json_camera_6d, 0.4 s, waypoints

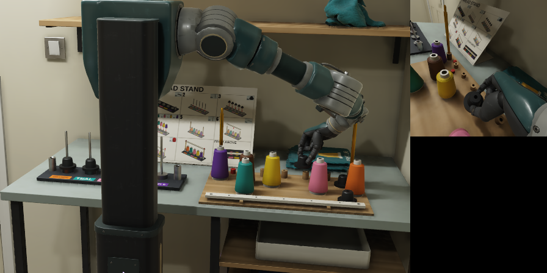R 318 69 1737, -37 92 9, -41 -25 88, 17, tips 15 22 124, 15 66 125, 6 44 66, -10 41 59, -21 40 54. Base. Camera 602, 2 -97 -26
{"arm": {"position": [0.318, 0.069, 1.737], "rotation": [-0.833, -0.289, -0.471, -0.408, -0.253, 0.877], "gripper": 0.017, "thumb": [0.015, 0.022, 0.124], "index": [0.015, 0.066, 0.125], "middle": [0.006, 0.044, 0.066], "ring": [-0.010, 0.041, 0.059], "little": [-0.021, 0.040, 0.054]}, "base": [0.000, 0.000, 0.000]}

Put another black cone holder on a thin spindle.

{"arm": {"position": [0.250, 0.000, 1.709], "rotation": [-0.792, -0.265, -0.550, -0.497, -0.242, 0.833], "gripper": 0.003, "thumb": [0.016, 0.033, 0.122], "index": [0.017, 0.056, 0.123], "middle": [0.006, 0.044, 0.063], "ring": [-0.010, 0.042, 0.057], "little": [-0.021, 0.041, 0.051]}, "base": [0.000, 0.000, 0.000]}
